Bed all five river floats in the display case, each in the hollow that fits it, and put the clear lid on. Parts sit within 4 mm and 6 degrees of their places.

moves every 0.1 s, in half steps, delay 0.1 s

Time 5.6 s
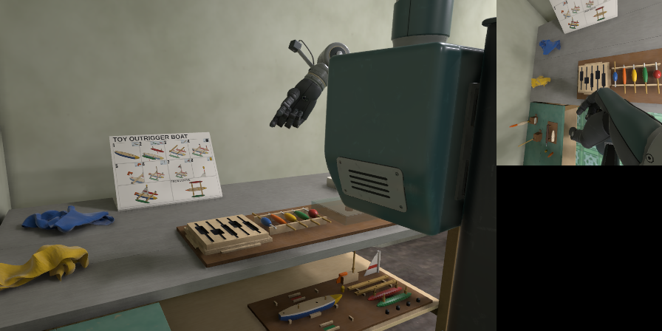C511 R520510463445537425468573560016t515525624i515568625m506543574r490540566l478539559e632502478

R477434491406538511500e517502492
R479430505402540508500e521502491
R483426522397540505500e519502490
R489428539391538505500e519502490
R493432558387538502500e522504489
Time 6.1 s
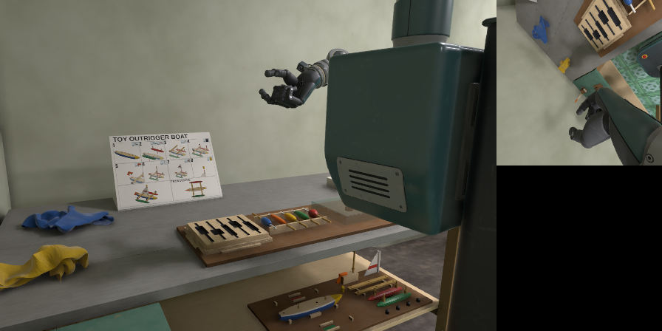C511 R513489466419470450471595489016t515525624i515568625m506543574r490540566l478539559e636502476

R499438574383538502500e522502489
R503448587379536503500e522502489
R512462600377536503500e520502488
R519478609374534505500e524502487
R528496614372534508500e524502485
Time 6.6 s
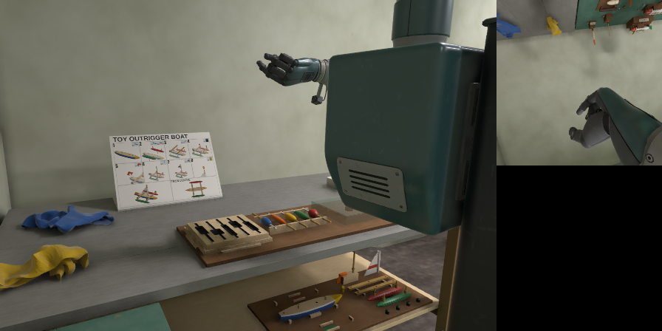C511 R514475493415456530452538421016t515525624i515568625m506543574r490540566l478539559e641502473

R534516615372534510500
R543534612376536511500
R545552606380536511500
R548568599386538512500
R549584591394540509500e509502495
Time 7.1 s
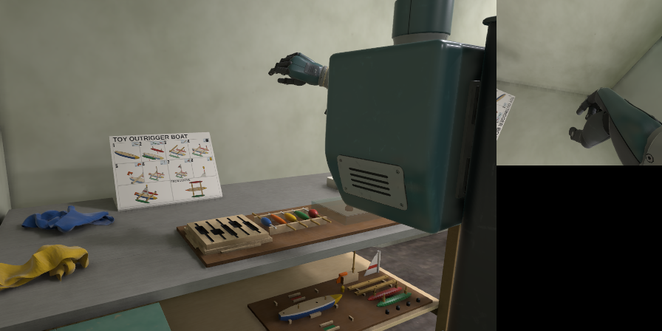C511 R526486526437517575430447452016t515525624i515568625m506543574r490540566l478539559e647502469

R549600577405540500500e502506500
R545616562414538491500
R539626545424532482500
R529632526433524472500e478506515
R519638506442510461500e467520522
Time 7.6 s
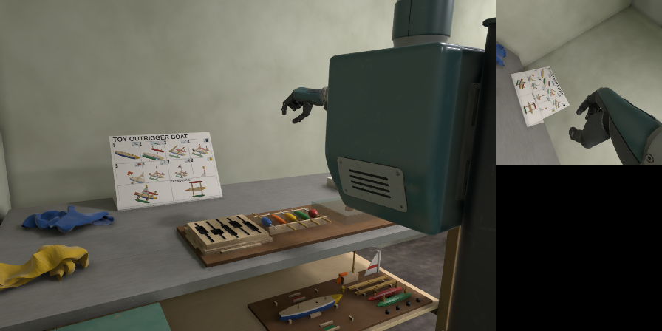C511 R540518543464576554423443528016t515525624i515568625m506543574r490540566l478539559e646502469

R510640487451494454500e461524525
R501628472461478455500e454526527
R493608463471468460500e450530526
R489592460478462467500
R485580460483460474500
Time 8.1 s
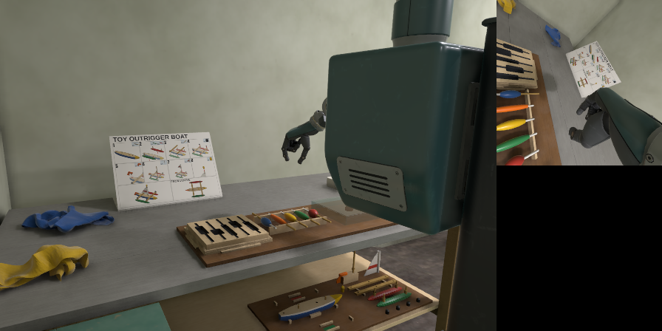C511 R542553537495598518405489528016t515525624i515568625m506543574r490540566l478539559e636508476

R485570460486458480500
R483564460488458486500
R483556462489460491500
R482550464491462493500e463534507
R484544466492466497500
